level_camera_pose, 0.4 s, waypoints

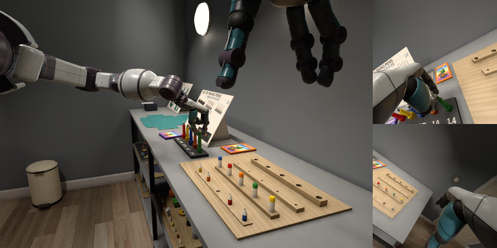R 115 9 314, 0 100 0, 93 0 37, 119, tips 21 -14 152, 30 130 154, 6 130 155. L 58 292 1070, 7 99 8, -84 10 -54, 4, tips 17 -39 153, 29 -72 155, 9 -56 87. Base. Camera 415, 0 23 97, 100 2 0
R529502328500600500593500537119t500500500i500500500m500500500 L514573517507599508416510446004t500500500i500500500m500500500 B500500500

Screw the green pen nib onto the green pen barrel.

L514573517507599508416510446000t506488498i497513498
